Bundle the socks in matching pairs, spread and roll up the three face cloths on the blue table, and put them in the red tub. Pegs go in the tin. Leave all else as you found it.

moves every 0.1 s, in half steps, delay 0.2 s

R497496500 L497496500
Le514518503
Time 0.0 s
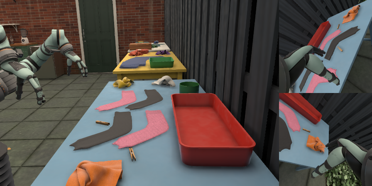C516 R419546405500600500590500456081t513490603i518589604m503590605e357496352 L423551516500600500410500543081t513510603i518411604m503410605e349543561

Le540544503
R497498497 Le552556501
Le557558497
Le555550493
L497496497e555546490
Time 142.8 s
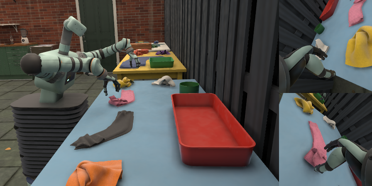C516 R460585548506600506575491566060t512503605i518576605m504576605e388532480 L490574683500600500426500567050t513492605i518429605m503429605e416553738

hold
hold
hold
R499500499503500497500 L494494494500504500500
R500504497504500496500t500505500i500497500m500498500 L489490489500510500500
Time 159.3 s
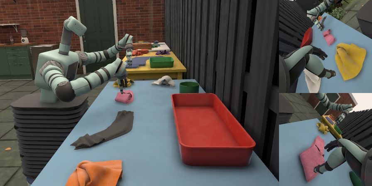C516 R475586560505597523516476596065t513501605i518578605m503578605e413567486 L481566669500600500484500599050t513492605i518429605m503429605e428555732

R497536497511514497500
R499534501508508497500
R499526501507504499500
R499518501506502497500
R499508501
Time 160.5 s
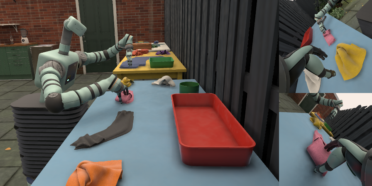C516 R475598559512593535529463588063t513501605i518577605m503577605e404576484 L481566669500600500484500599050t513492605i518429605m503429605e428555732

R499500501t500504500i500496500m500495500
Rt500504500i500496500m500495500
Rt500504500i500495500m500495500
R499498501t500504500i500495500m500495500
Rt500504500i500495500m500495500
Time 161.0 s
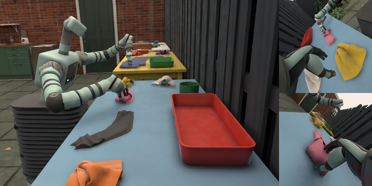C516 R475598560512593535530463588050t513507605i518571605m503569605e405576485 L481566669500600500484500599050t513492605i518429605m503429605e428555732

R499498501t500504500i500495500m500495500
Rt500504500i500495500m500495500
R497500503t500504500i500495500m500495500
R497500503499500501500t500504500i500494500m500494500
Rt500505500i500494500m500494500
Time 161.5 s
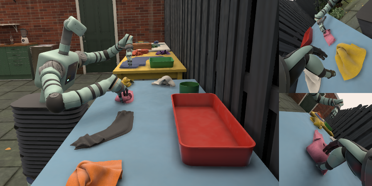C516 R476598560512593535530463588036t513513605i518563605m503561606e405577485 L481566669500600500484500599050t513492605i518429605m503429605e428555732

Rt500505500i500494500m500494500
R499498501t500505500i500494500m500494500
Rt500505500i500494500m500494500
R499500501t500506500i500493500m500494500
Rt500506499i500493499m500493499
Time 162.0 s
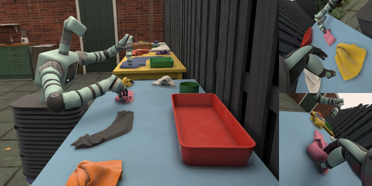C516 R476599560511593534530464588022t513519605i518554606m503553606e406577485 L481566669500600500484500599050t513492605i518429605m503429605e428555732

Rt500506500i500492499m500493499
Rt500506500i500493500m500493499
Rt500506500i500493500m500493499
Rt500508499i500491498m500498499
Rt501506499i500494498m501496498
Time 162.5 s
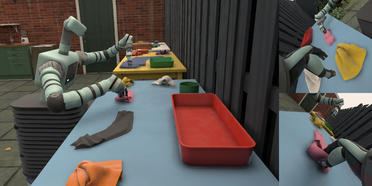C516 R476599561511593534530464588011t512524605i518547607m503547607e406577485 L481566669500600500484500599050t513492605i518429605m503429605e428555732

Rt501511497i499492497m501494497
Rt502515496i499490496m501492497
Rt502517495i499490496
hold
Rt502518495m500493497
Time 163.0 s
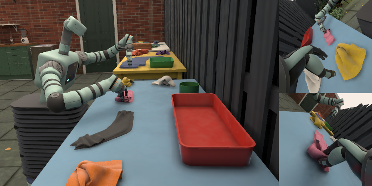C516 R476599561511593534530464588007t512524606i518542605m504545606e406577485 L481566669500600500484500599050t513492605i518429605m503429605e428555732

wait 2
Ri498492497
hold
R499498499
R499496499496502501500
R499494499493502501500
R500492500493500501500
R500492500493500501500
hold
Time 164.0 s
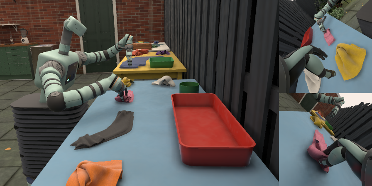C516 R476598561511594532531467589006t511524606i518541605m503544606e406575485 L481566669500600500484500599050t513492605i518429605m503429605e428555732

hold
R497494500496498501500
R497488503492496503500
R500482506487494504500
R500478508482492504500
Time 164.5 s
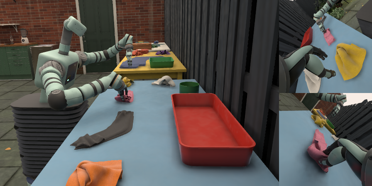C516 R476597560509596528531471591006t511525606i518541605m503544606e408573485 L481566669500600500484500599050t513492605i518429605m503429605e428555732

R499476513476490507500
R499474516472488509500
R500474517470486507500
R500476520469486506500
R500478525469488506500
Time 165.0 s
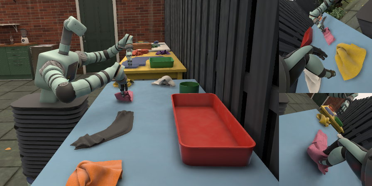C516 R476592563501600506522494597005t511525606i518541605m503543606e421563490 L481566669500600500484500599050t513492605i518429605m503429605e428555732

R500480528469488503500
R500482528469488503500
R500484528469488503500
R500490528469490503500
R499496530469490503500
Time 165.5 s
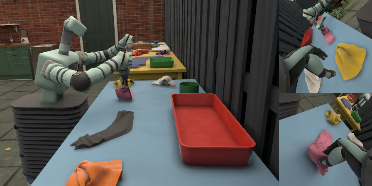C516 R476588569498598479511521597005t512524606i518541605m503543605e433555499 L481566669500600500484500599050t513492605i518429605m503429605e428555732

R499500530467490502500
R497500528467490499500
R497502528467490499500
R496504527469490500500
R497506525469490500500
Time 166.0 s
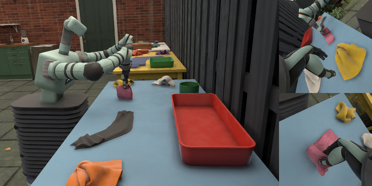C516 R477587576499587450501550587005t512524606i518541605m503543605e444547514 L481566669500600500484500599050t513492605i518429605m503429605e428555732

R497508523467492499500
R496512521469492497500
R496516518469492497500
R497518514472494497500
R497516511477496497500
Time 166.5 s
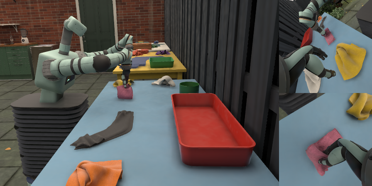C516 R477589582505567426495574567005t512524606i518541605m503543605e451540531 L481566669500600500484500599050t513492605i518429605m503429605e428555732

R496512507483496497500
R496508504489498497500
hold
hold
hold
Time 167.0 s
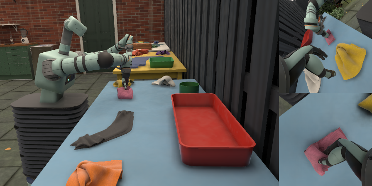C516 R477593585509550414494587550005t512524606i518540605m503543605e454539543 L481566669500600500484500599050t513492605i518429605m503429605e428555732

hold
R497498506497498500500
R497500514
R497500520496500499500
R497500517496500499500
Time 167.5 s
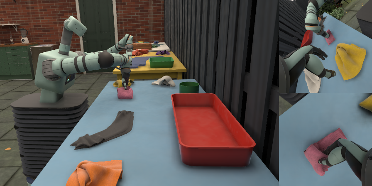C516 R477594586510549413494587549005t512524606i518540605m503543605e454539544 L481566669500600500484500599050t513492605i518429605m503429605e428555732

R496498510
R497498503
R499498499
hold
hold
hold
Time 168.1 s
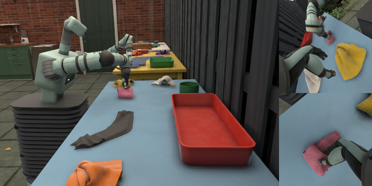C516 R477594589510547412495588547005t512524606i518540605m503543605e454539549 L481566669500600500484500599050t513492605i518429605m503429605e428555732

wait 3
Rt502517495i499494497m500496498
Rt502510497i500502500m500503500
Rt501501499i500512501m500511500
Rt501498499i500516501m500513500
Rt501496499i500515499m500511500
Rm500506500
Ri500503500m500502500
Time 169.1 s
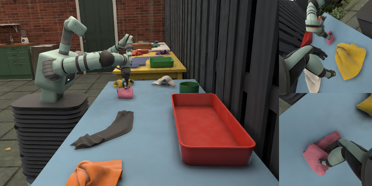C516 R477594589510547412494588547019t512523605i518554606m503555605e454539549 L481566669500600500484500599050t513492605i518429605m503429605e428555732

hold
Ri500498500m500499500
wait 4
R497496497
hold
hold
R497492506503500500500
R496488516
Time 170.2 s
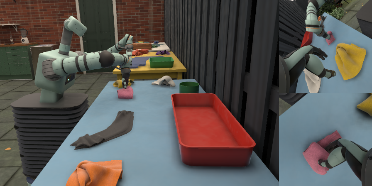C516 R476594589510547412494588547022t513522604i518557605m503557605e454539549 L481566669500600500484500599050t513492605i518429605m503429605e428555732

R496482524506500500500
R494478528510500501500t500497500i500504500m500504500e501504513
R494474520516502501500t500491500i500509500m500509500
R497470508521502501500t500486500i500514500m500514500
R499468499527502501500t500483500i500517500m500517500
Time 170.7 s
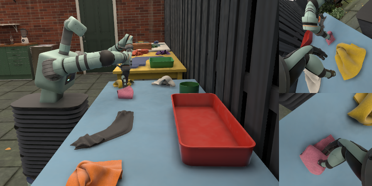C516 R476591595509552415494585552026t513520604i518559605m503559605e454538551 L481566669500600500484500599050t513492605i518429605m503429605e428555732

R499470493530502501500t500482500i500518500m500518500
R499472493531500503500t500482500i500515500m500518500
R499474493531500506500t500486499i500510499m500513500
R500480492530502504500i500507499
R500486492531502503500
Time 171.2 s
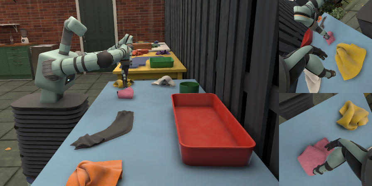C516 R476584595507573433493568573078t513494604i518585606m503585606e453538541 L481566669500600500484500599050t513492605i518429605m503429605e428555732

R499490490531502503500
R500492486531500503500
R500494483531500503500
R500496480531502503500e484548456
R499496476530502504500
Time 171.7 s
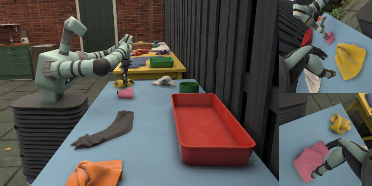C516 R476581593504592460492540591081t513489603i518589604m503589606e450547525 L481566669500600500484500599050t513492605i518429605m503429605e428555732

R499496473530500504500
R501496470531500503500
R501498467531500503500
R500498466531500503500
R500498466528502503500
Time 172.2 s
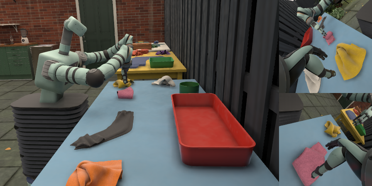C516 R477581587501599489492511599081t513489603i518589604m503589606e443559512 L481566669500600500484500599050t513492605i518429605m503429605e428555732

R500498469525502503500
R499498473521500501500
R500498480516500501500
R500498486510500501500
R499498493506500500500
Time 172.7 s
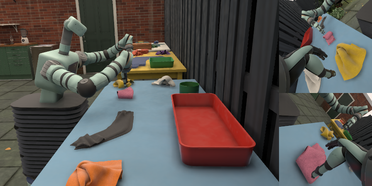C516 R477581581500599510493490599081t513489603i518589604m503589606e436566504 L481566669500600500484500599050t513492605i518429605m503429605e428555732

hold
hold
hold
hold
R497498500
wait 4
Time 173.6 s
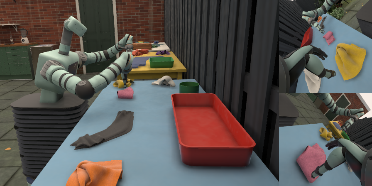C516 R477581580499599514493486599081t513489603i518589604m503589606e434568503 L481566669500600500484500599050t513492605i518429605m503429605e428555732

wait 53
R497504500503500500500
R496512499504500501500
R496520496507500501500
R494530494510502501500
R494538494511502500500
R496544496511500500500
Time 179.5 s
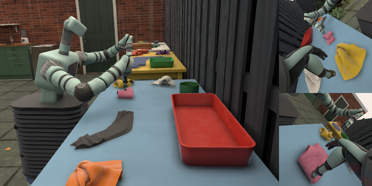C516 R477585579499598518493482598081t513489603i518589604m503589606e433571502 L481566669500600500484500599050t513492605i518429605m503429605e428555732

R497540497507500501500
R497532500504500501500
R497524500
R499516499
R499506499
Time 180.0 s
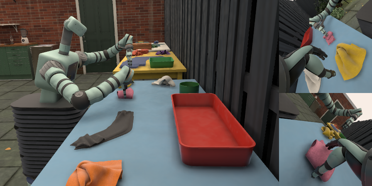C516 R476596579498597526494474596081t513489603i518589604m503589606e428580501 L481566669500600500484500599050t513492605i518429605m503429605e428555732

hold
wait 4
R497496503t500504501i500497501m500499499
Rt500511501i499489501m500494499
R497496506t500516501i500484501m500489500
R497496506t500513500i500487500m500487500
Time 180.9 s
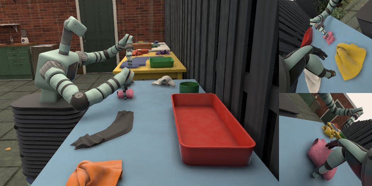C516 R476598579498597525494474596081t513492604i518587605m503588605e427582502 L481566669500600500484500599050t513492605i518429605m503429605e428555732

R499496504t500512500i500488500m500487500
R499496504t500513500i500487500m500488500
R497496506t500506500i500495500m500488500
R496496504t500505500i500495500m500493500
R497496503t500503500i500497500m500495500
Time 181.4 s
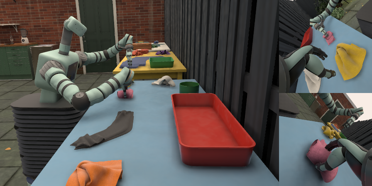C516 R476598581498597525494474596043t513512605i518565605m503570605e428582502 L481566669500600500484500599050t513492605i518429605m503429605e428555732

R499496504m500496500
R497496506t500501500i500499500m500499500
R497496506t500506499i500496499m500498499
R499496504t500510498i500493499m500496499
R499496504t501511498i500493499
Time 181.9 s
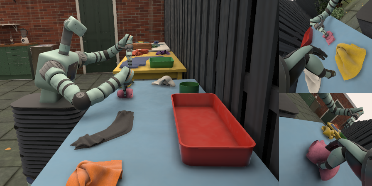C516 R476597582498597525494474596035t513515605i518562605m503563605e429582503 L481566669500600500484500599050t513492605i518429605m503429605e428555732

R496496504i500494500m500496500
R496494504t500503500i500497500
R499496504t500500501
R499496504i500499500m500498500
R497496506t500499500
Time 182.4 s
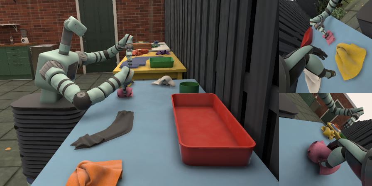C516 R476597584498597525494474596020t513524603i518555605m503559605e429581504 L481566669500600500484500599050t513492605i518429605m503429605e428555732

R497496506
hold
hold
Rt499500500
Ri500501500
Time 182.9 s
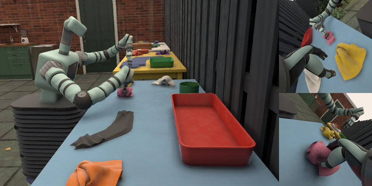C516 R476596585498597525494474596023t513521604i518556605m503557605e430581504 L481566669500600500484500599050t513492605i518429605m503429605e428555732

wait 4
Rt500504500i500497500m500498500
Rt500507499i500495499m500497500
hold
Rt500506499i500496499m500497499
hold
Rt500505499i500496499
Rm500498500
Rt500505499
Rm501497500
Ri499496499
Rt500505499
hold
